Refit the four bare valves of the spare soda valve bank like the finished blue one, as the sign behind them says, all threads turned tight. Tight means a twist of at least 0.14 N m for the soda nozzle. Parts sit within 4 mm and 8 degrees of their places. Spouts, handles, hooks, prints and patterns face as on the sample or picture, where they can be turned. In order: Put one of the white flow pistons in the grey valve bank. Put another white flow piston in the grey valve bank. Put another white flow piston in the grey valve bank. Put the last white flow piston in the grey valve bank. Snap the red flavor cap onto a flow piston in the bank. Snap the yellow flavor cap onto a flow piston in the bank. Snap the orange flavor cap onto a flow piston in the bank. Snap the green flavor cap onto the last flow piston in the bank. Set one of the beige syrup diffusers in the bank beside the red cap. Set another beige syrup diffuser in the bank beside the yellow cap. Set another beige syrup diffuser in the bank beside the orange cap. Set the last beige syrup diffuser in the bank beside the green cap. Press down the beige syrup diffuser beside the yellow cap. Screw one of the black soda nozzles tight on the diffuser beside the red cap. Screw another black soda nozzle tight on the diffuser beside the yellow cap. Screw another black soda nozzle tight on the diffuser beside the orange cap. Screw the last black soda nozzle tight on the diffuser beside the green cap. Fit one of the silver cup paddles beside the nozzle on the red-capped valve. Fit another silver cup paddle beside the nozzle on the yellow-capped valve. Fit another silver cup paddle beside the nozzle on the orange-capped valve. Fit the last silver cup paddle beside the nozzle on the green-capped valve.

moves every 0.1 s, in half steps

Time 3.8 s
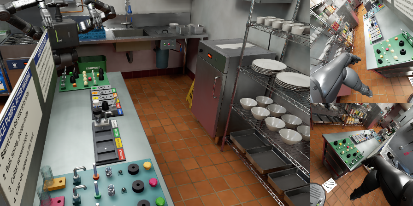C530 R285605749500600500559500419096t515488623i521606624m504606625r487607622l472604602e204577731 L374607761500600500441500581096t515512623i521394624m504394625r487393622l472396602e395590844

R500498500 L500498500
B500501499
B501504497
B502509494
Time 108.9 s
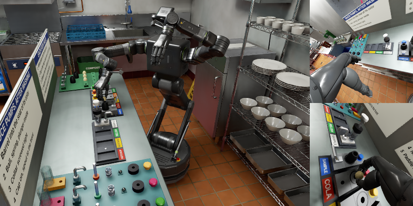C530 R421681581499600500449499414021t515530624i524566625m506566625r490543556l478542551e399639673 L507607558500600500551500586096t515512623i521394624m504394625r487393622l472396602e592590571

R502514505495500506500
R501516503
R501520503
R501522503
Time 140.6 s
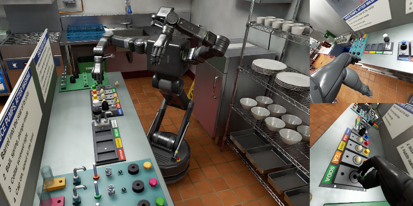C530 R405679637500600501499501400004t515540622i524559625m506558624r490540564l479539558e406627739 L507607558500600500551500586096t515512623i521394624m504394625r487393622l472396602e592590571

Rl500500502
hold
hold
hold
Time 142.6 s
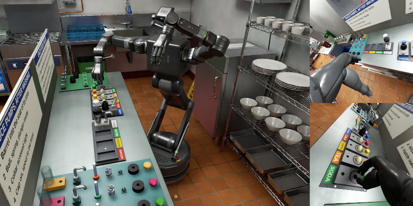C530 R405680637500600500499500400011t515534624i523560626m507560626r490540566l479539560e406628739 L507607558500600500551500586096t515512623i521394624m504394625r487393622l472396602e592590571

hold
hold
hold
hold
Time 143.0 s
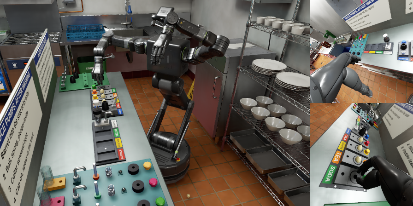C530 R405680637500600500499500400011t515534624i523560626m507560626r490540566l479539560e406628739 L507607558500600500551500586096t515512623i521394624m504394625r487393622l472396602e592590571

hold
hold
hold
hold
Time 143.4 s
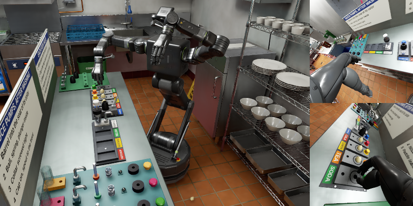C530 R405680637500600500499500400011t515534624i523560626m507560626r490540566l479539560e406628739 L507607558500600500551500586096t515512623i521394624m504394625r487393622l472396602e592590571

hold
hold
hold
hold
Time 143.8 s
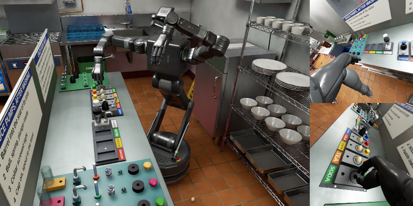C530 R405680637500600500499500400011t515534624i523560626m507560626r490540566l479539560e406628739 L507607558500600500551500586096t515512623i521394624m504394625r487393622l472396602e592590571

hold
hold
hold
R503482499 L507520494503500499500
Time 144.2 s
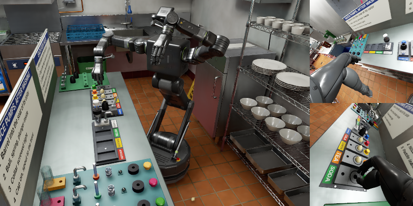C530 R405680638500600500499500400011t515534624i523560626m507560626r490540566l479539560e406628739 L507607558500600500551500586096t515512623i521394624m504394625r487393622l472396602e592590571

R503464497500502500500t500498500i500502500m500502500 L513544491503500497500
R502446495500510500500t500492500i500508500m500508500 L519570487505500498500
R504432491500518500500t500487500i500513500m500513500 L524584487505500498500
R505416485500524500500t500483500i500516500m500516500 L528598486505500498500
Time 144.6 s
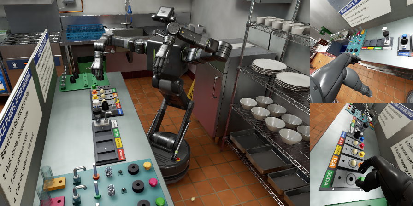C530 R405668636500600500490500401031t515524624i523570626m507570626r490540566l479539560e405627738 L511622556502600503551496586096t515512623i521394624m504394625r487393622l472396602e597597569

R506408477502528501500t500487500i500513500m500513500 L530604487503500497500e541548497
R509406467502530501500t500492500 L531608490505500498500e544548500
R510408458500530500500 L532608493505500498500e541552501
R511420452500530500500 L533608495505500498500e538550504
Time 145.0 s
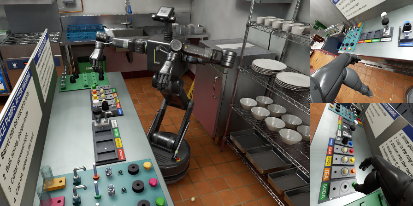C530 R407649629500600500469500405052t515514624i523580626m507581626r490540566l479539560e400628727 L517645554504600507551492586096t515512623i521394624m504394625r487393622l472396602e605608569

R513434451502530501500 L534608498503500497500e539550507
R511450457499530502500 L535608501503500497500e533548509
R509466467499528502500 L536608503505500498500e536544512
R506482483 L537606506505500498500
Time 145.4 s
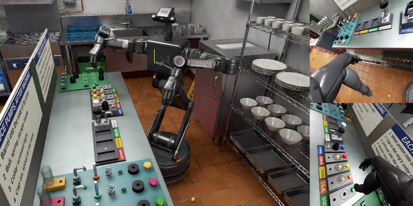C530 R409640621500600500450500413052t515513624i523580626m507581626r490540566l479539560e395626710 L525668554506599510550488586096t515512623i521394624m504394625r487393622l472396602e613618570

R504492495500506500500 L538606508505500498500
L536604512503500497500
L537604515503500497500
L537604515503500497500
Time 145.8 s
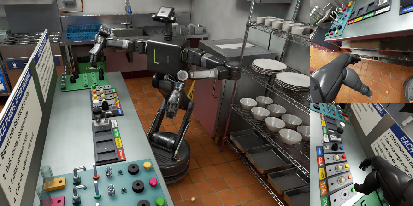C530 R409639621500600500449500414052t515513624i523580626m507581626r490540566l479539560e395625708 L532691557508599513550484585096t515512623i521394624m504394625r487393622l472396602e619627574

R500500500 L539604516506500496500e520526514
L540604518
L539602520503498497500
L542604524505498498500
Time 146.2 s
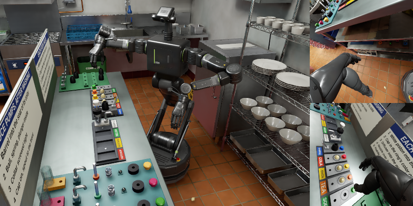C530 R409639621500600500449500414052t515513624i523580626m507581626r490540566l479539560e395625708 L541713561510598517549480585096t515512623i521394624m504394625r487393622l472396602e623633576

L541600525505500498500
L542600528503500497500
L541600530503500497500e499524502
L542600532505500498500
